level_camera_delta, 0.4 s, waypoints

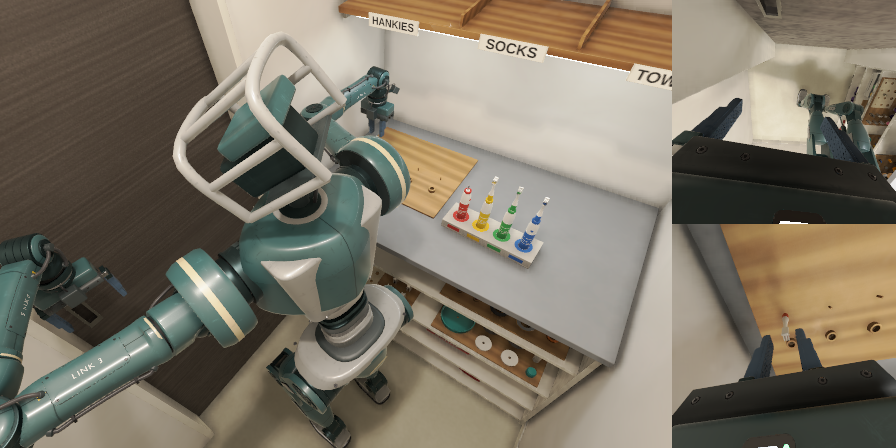R 80 830 1135, -1 100 0, 79 1 -61, 32. L -592 694 382, 0 100 0, 72 0 70, 110. Base. Camera 943, -7 76 64, 100 9 0

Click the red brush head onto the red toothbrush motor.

R502591498 L500500500 B500500500
